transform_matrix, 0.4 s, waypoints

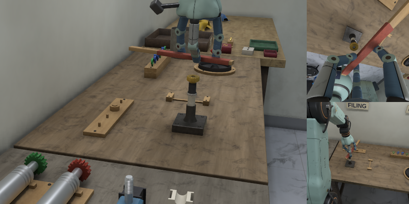R 383 -197 968, -9 -14 -99, -48 -86 17, 48, tips 0 -12 144, 42 25 154, -33 13 157. Camera 643 634 1168, -18 -92 -34, -98 18 4
matrix: 0.870 -0.484 -0.090 0.383 -0.492 -0.859 -0.139 -0.197 -0.011 0.165 -0.986 0.968; gripper: 0.048; thumb: 0.000 -0.012 0.144; index: 0.042 0.025 0.154; middle: -0.033 0.013 0.157

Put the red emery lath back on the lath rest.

matrix: 0.945 0.326 0.037 0.384 0.328 -0.937 -0.117 -0.244 -0.004 0.123 -0.992 0.969; gripper: 0.034; thumb: 0.000 -0.003 0.139; index: 0.041 0.019 0.154; middle: -0.031 0.003 0.155
